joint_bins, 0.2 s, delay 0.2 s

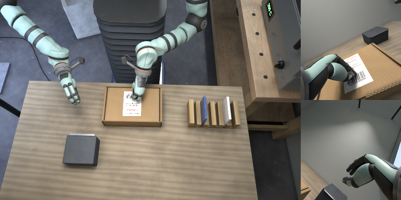R joints 28 56 -64 104 96 43 -54, 498 -173 182, 70 41 -58, 59 13 80, 16, tips 13 25 105, 18 53 105, 3 53 105. L joints 17 13 -40 102 20 -82 90, 433 27 85, 7 -34 -94, -98 -19 0, 0, tips 11 -43 102, 16 -40 105, 3 -39 102. Torso joints 366. Camera 822 108 977, -39 -1 -92, -4 100 1

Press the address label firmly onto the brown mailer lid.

128 128 128 128 128 128 128 51 128 128 128 128 128 128 128 128 128 127 128 128 130 128 126 128 0 128 129 128 129 127 129 127 127 128 128
